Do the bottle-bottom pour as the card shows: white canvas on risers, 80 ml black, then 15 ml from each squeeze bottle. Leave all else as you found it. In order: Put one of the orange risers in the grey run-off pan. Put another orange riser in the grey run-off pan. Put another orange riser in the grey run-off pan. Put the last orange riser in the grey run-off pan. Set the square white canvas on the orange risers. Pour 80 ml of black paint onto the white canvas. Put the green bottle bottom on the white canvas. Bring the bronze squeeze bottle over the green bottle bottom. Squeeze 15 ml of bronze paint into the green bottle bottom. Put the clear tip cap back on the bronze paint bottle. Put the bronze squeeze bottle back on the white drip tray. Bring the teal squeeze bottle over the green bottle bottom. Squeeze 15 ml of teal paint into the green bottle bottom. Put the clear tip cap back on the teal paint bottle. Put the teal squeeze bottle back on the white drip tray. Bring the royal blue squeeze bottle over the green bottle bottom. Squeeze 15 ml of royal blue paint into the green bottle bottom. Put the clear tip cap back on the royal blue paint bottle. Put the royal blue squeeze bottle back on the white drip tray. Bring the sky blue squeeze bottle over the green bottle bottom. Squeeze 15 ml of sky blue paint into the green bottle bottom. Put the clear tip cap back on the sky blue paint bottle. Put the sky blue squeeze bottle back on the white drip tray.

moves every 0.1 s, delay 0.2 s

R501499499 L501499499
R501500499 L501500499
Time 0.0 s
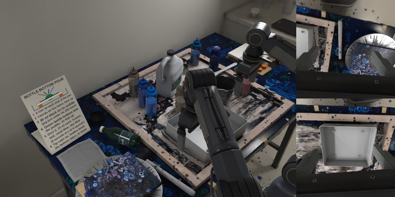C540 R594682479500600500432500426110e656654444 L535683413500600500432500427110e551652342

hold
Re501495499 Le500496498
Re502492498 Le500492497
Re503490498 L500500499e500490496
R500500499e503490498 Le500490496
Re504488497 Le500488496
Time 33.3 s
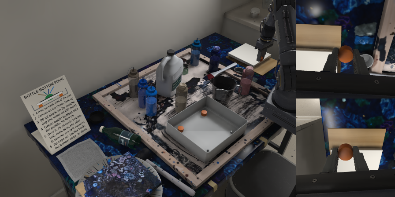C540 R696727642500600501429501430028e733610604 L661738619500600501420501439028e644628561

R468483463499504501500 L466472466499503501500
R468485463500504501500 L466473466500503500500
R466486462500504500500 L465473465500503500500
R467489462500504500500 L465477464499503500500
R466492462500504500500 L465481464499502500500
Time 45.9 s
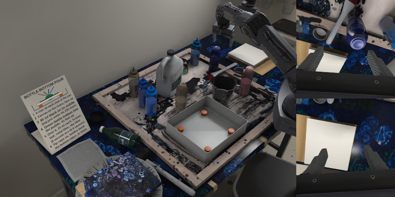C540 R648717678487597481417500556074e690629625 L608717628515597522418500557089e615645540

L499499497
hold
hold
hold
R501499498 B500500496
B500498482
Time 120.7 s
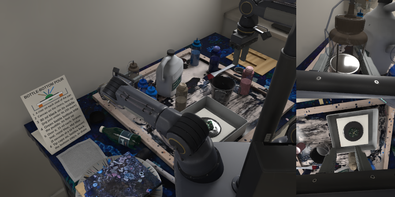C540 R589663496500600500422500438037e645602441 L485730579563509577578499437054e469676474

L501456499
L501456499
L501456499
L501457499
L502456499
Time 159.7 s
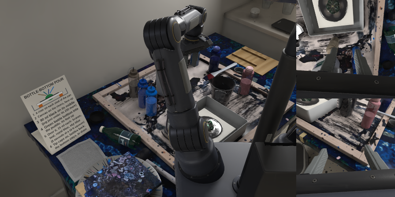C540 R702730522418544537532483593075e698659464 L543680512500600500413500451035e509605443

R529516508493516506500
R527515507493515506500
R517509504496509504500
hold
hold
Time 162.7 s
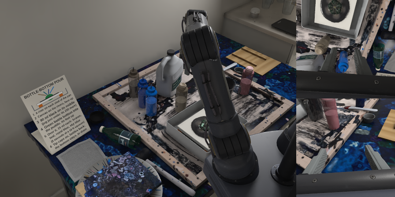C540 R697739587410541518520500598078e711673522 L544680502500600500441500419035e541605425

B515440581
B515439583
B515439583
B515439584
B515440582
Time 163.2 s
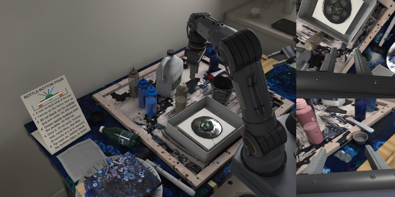C540 R666739624409541490489500599078e700674566 L547680495500600500469500405035e569605422

B515440581
B514441579
B513443577
B512447572
B511451566
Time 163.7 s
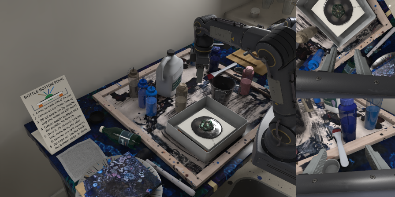C540 R628739649416541463460500591078e677674604 L553680491500600500498500400035e595605427

B510455561
B509459556
B509462552
B507466546
B506471538
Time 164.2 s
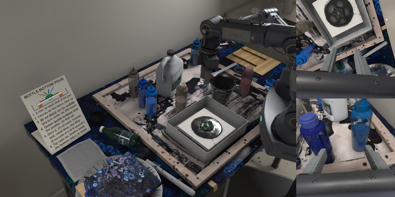C540 R598739658426541446442500581078e653673626 L557680488500600500519500402035e613605435

B504477530
B503482524
B502488516
B501494509
hold
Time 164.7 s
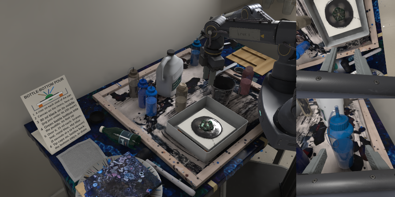C540 R579739661433541438432500573078e640673635 L560680487500600500531500405035e621605441

hold
hold
hold
R517499502500502500500
R530499505500504500500
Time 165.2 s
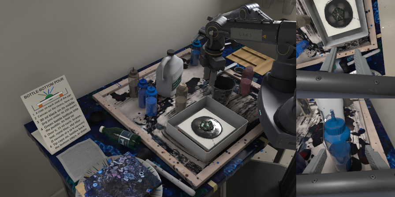C540 R578739661434541437431500573078e639673635 L560680487500600500532500405035e621605441

R525498504
hold
R500499498500500500500
hold
hold
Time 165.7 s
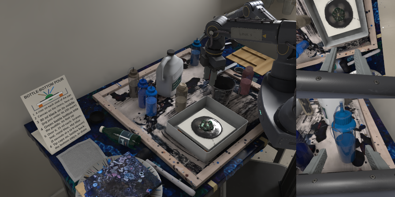C540 R586739663431541440434500575078e644670636 L560680487500600500532500405035e621605441

R492508491
R482517482
R478520479
R481517482
R484513484
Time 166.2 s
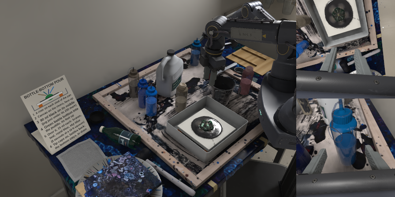C540 R581744658431540440434500575078e640671635 L560680487500600500532500405035e621605441

R486509485
R486507486
R487507487
R492504491
hold
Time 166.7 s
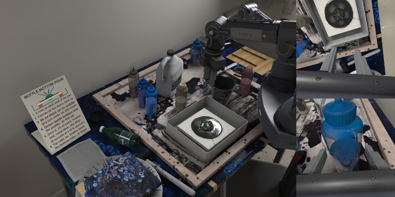C540 R571751650431540440434500575078e636673634 L560680487500600500532500405035e621605441

hold
R501498500501500500494
R501499499
hold
R501499499
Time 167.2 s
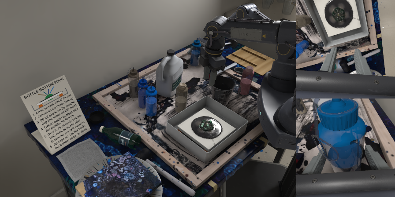C540 R571751649431541440434500575078e635673633 L560680487500600500532500405035e621605441

R501499499500500500494
R501499499
R501499499500500500494
hold
R501499499500500501494
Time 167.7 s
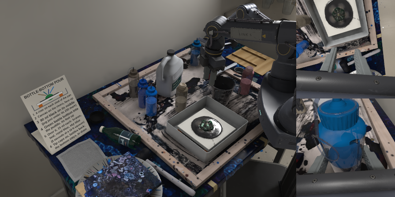C540 R571751649431541440434500575060e635673633 L560680487500600500532500405035e621605441

hold
R500497499500500500494
R500490499
R500480499500500500494
R501469499
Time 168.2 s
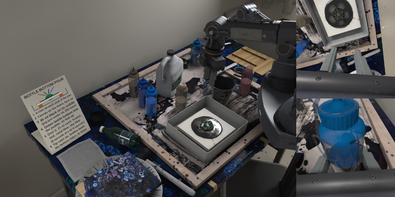C540 R571750649431541440434500575056e635672633 L560680487500600500532500405035e621605441

R501461499
R501458499
R501458499
R501458499e502473492
R501462499e501476491
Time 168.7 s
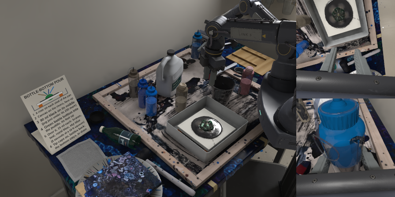C540 R571731649431541440434500575056e637656631 L560680487500600500532500405035e621605441

R500476498
R501491499
hold
hold
R499498481
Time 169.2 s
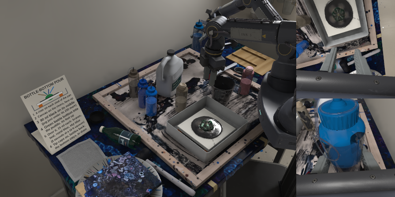C540 R571721649431541440434500575056e638650628 L560680487500600500532500405035e621605441

R498498463500499501500
R498498456500498500500
R498499457500497500500
R498499456500497500500
R498499457500498500500
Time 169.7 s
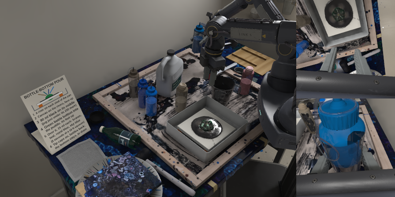C540 R569721633432540438433500574056e638640623 L560680487500600500532500405035e621605441

R498498457500498500500
R498498458500498500500
R498499457500498500500
R498499456500498500500
R499499458500497500500
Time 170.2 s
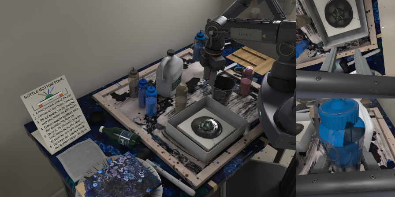C540 R568722612434540436430500572056e637632617 L560680487500600500532500405035e621605441

R498498458
R498499457500498500500
R498499457500498500500
R498499457500498500500
R499499458500498500500e492495490
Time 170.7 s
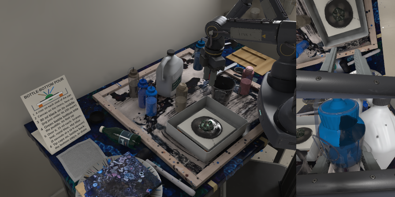C540 R566722587437540434427500569056e636628612 L560680487500600500532500405035e621605441

R499499458500498500500
R498499457500498500500
R498499458500498500500
R498499458500497500500
R499499457
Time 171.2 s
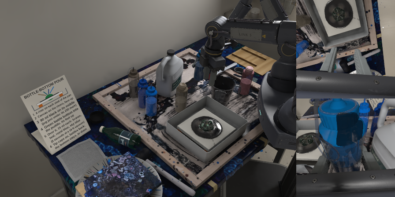C540 R564722564440541432425500566056e632627608 L560680487500600500532500405035e621604441

R499498458500498500500
R498498458
R498499457500498501500
R499500458500498500500
R498499458500498500500
